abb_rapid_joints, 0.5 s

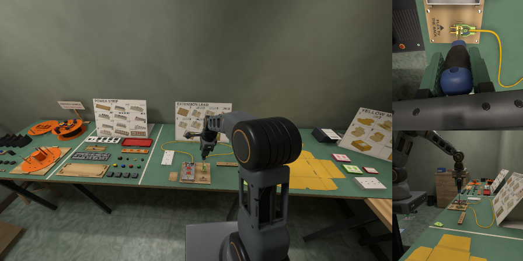R joints -8 20 107 12 53 87, 483 93 196, -2 16 -99, 100 7 -1, 31. Torso joints 508. Base. Camera 24 162 745, 75 -4 -66, -6 -100 0
MoveAbsJ [-8.3,19.7,107.2,11.8,53.3,87.0], vmax, fine, tool0;
g_MoveTo 31.3;
Set_torso [508.4];
Set_base [0.0,0.0,0.0];

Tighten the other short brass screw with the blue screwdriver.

MoveAbsJ [-10.1,24.3,100.4,5.9,63.4,31.3], vmax, fine, tool0;
g_MoveTo 21.9;
